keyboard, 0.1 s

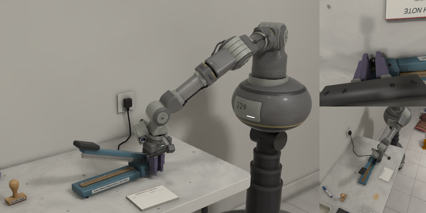R -13 672 1404, -3 99 15, -77 8 -64, 18. Camera 706, 0 30 95, 100 0 0

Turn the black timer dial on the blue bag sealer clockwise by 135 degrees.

> d1 w1 k3 j3 x17
